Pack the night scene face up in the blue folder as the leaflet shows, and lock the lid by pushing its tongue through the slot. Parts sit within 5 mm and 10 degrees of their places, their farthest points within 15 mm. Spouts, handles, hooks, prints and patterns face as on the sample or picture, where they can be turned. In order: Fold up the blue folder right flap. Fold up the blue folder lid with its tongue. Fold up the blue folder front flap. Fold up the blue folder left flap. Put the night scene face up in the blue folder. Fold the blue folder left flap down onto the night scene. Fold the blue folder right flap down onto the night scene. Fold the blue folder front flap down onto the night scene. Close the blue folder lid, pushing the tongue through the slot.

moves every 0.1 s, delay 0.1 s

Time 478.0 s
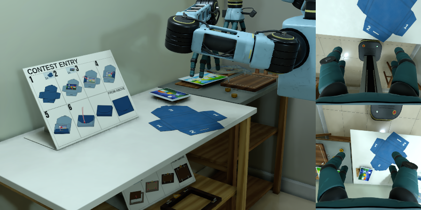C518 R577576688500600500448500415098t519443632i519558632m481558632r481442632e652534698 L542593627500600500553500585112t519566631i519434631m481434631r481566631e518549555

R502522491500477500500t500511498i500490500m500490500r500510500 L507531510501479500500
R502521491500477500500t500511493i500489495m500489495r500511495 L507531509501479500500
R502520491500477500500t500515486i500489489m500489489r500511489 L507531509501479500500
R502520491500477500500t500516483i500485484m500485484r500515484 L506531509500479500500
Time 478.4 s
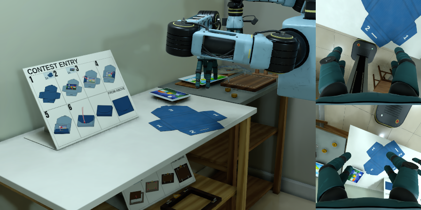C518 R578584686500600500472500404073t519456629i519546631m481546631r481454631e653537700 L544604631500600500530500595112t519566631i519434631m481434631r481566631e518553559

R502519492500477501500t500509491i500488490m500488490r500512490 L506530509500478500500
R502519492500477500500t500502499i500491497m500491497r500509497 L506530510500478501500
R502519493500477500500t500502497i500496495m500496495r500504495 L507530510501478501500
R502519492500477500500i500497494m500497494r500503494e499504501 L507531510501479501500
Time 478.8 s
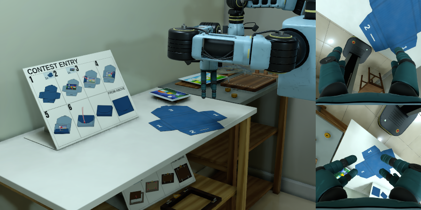C518 R578591683500600500499500400046t519470616i519532618m481532618r481468618e653540700 L546615634500600499505501600112t519566631i519434631m481434631r481566631e519557563

R502519492500478500500 L507531509501479500500
R502518492500478500500t500504498i500496498m500496498r500504498 L506529508501480500500
R502518492500477500500t500509496i500486494m500486494r500514494 L504520506501486500500
R502518492500477500500t500499500i500500499m500500499r500500499
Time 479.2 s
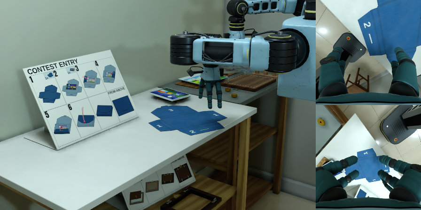C518 R579598681500600500526500403039t519473612i519528613m481528613r481472613e652542701 L549625638500600500479500598112t519566631i519434631m481434631r481566631e521562567

R502518492500477501500
R502518492500477500500
R502518492500477500500
R502519492500477500500
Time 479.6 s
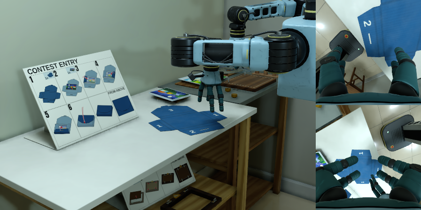C518 R579604679500600500551500414038t519473612i519527612m481527612r481473612e652544702 L549628639500600500473500596112t519566631i519434631m481434631r481566631e521564568

R501519492500478500500
R502519492500478500500
R502519492500478501500
R502519492500477500500e496504501
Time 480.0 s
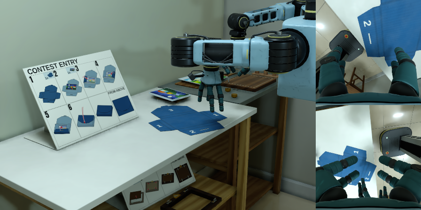C518 R580611676501600500572500431039t519472612i519528612m481528612r481472612e651547702 L549628639500600500473500596112t519566631i519434631m481434631r481566631e521563568

R502520492500477500500e495504501
R502520491500477500500e495503501
R502521491500477500500
R502521491500477501500
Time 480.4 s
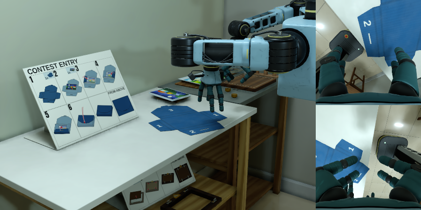C518 R580618674501600500588499453039t519472612i519528612m481528612r481472612e649548702 L549628639500600500473500596112t519566631i519434631m481434631r481566631e521563568

R502522491500477501500
R502522492500479500500
R502515493500485500500
hold
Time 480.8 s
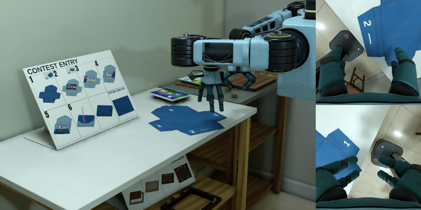C518 R581626671500600500598500478039t519472612i519528612m481528612r481472612e648551703 L549628639500600500473500596112t519566631i519434631m481434631r481566631e521563568

R501502498
hold
hold
L501500499
hold
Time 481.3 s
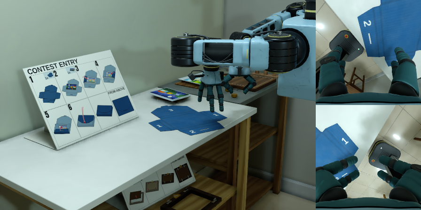C518 R581628671500600500599500485039t519472612i519528612m481528612r481472612e647552703 L549628639500600500473500596112t519566631i519434631m481434631r481566631e521563568

hold
R500498498 L501499498
hold
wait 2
B501499501
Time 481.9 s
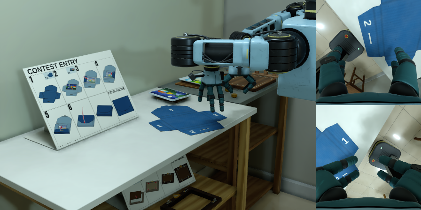C518 R581628671500600500599500485039t519472612i519528612m481528612r481472612e647552703 L549628639500600500474500596112t519566631i519434631m481434631r481566631e521563568

B507495507
R501500499 B518488517
B531480529
B541473539
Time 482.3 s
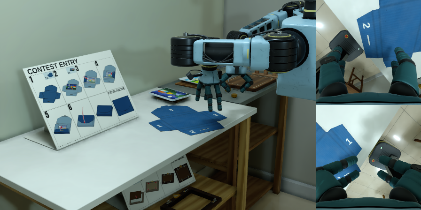C518 R577627673500600501599500488039t519472612i519528612m481528612r481472612e643552707 L546627640500600501470499596112t519566631i519434631m481434631r481566631e520563569

L499502503 B547469544
B548469544
B545472541
B536477534
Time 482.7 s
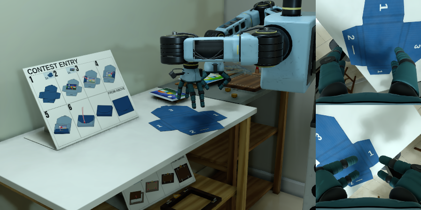C518 R555628689500600500600500501039t519472612i519528612m481528612r481472612e619552728 L529628652500600500459500591112t519566631i519434631m481434631r481566631e513563577

B524484523
B511493511
hold
hold
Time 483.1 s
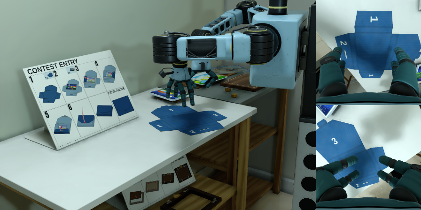C518 R545628693500600500600500507039t519472612i519528612m481528612r481472612e603552739 L520628656500600500453500588112t519566631i519434631m481434631r481566631e508563580

hold
hold
hold
hold
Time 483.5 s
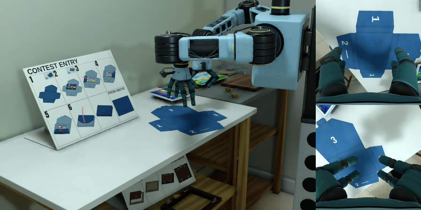C518 R545628693500600500600500506039t519472612i519528612m481528612r481472612e603552738 L521628655500600500453500589112t519566631i519434631m481434631r481566631e509563580

hold
hold
hold
hold
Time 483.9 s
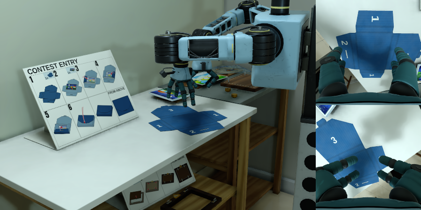C518 R546628693500600500600500506039t519472612i519528612m481528612r481472612e603552738 L521628655500600500453500589112t519566631i519434631m481434631r481566631e509563580

R508509495499495503500 L500513500
R516520490499489505500 L500527500
R523529486498484508500 L500543500
R526532484498482509500 L500549501
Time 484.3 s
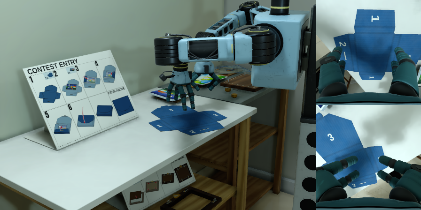C518 R548632691497600499599503514039t519472612i519528612m481528612r481472612e605553739 L521634655500600500453500589112t519566631i519434631m481434631r481566631e509565580

R527534483497481509500 L500545500
R528534483497481509500 L500535500
R526532483497482509500 L500525499
R524529485497484508500e520520502 L500517499
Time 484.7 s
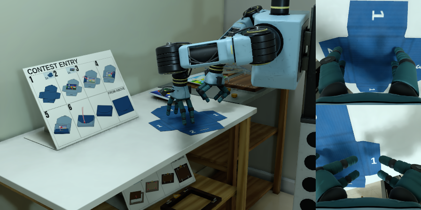C518 R557644686487599494593514535039t519472612i519528612m481528612r481472612e611559741 L521648656500600500453500589112t519566631i519434631m481434631r481566631e510572582

R517519489498489506500 L501513499
R509510494 L501510499
L501507499
L500506499
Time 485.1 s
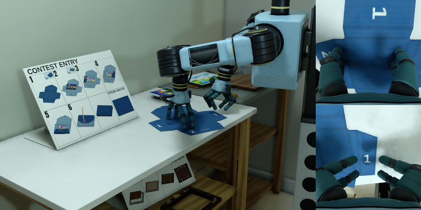C518 R562650682481598490586521546039t519472612i519528612m481528612r481472612e616564741 L521652656500600500453500588112t519566631i519433631m481433631r481566631e511575583

L500506499
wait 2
Li500502501m500502501
hold
R499500500
hold
Lm500503501
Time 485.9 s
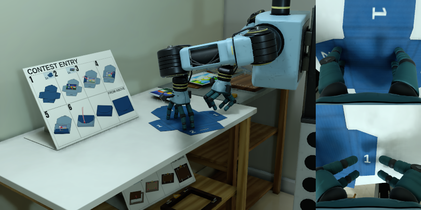C518 R562650682481598490587521545039t519472612i519528612m481528612r481472612e616564741 L521652656500600500453500589112t519566631i519433631m481433631r481566631e511575583

Li500503501
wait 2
R499508499
R497515499 L500507499r500499501
R495516498 Lm500503502
R493510496 Lt500499501i500503502
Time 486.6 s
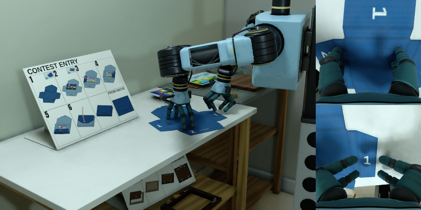C518 R562652682481598490587521545039t519472612i519528612m481528612r481472612e615565741 L521652656500600500453500589112t519566631i519433631m481433631r481567631e511575583

R491504495 Li500504502m500504502
R490501494
Lt500499500r500499500
R495500497
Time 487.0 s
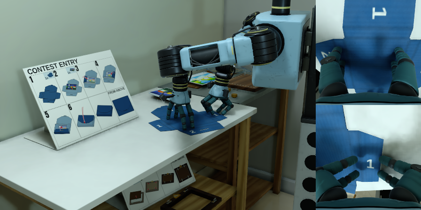C518 R559655681482598490587521545039t519472612i519528612m481528612r481472612e611567740 L521652656500600500453500589112t519566631i519433631m481433631r481566631e511575583

R496498497
R496494497 Lm500505501
R495488497
R494483496 Li500505501
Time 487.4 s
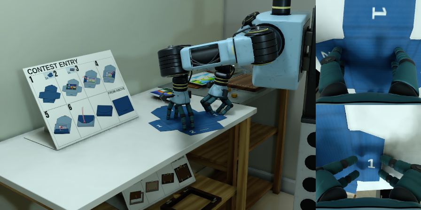C518 R559654681482598491587520545041t519472612i519530614m481530614r481472612e610566740 L521652656500600500454500589112t519566631i519433631m481433631r481566631e511575583

R491481495i500498498m500498498 Lm500505502
R489483494
R486486492i500497498m500497498 Li500505502
R484488491
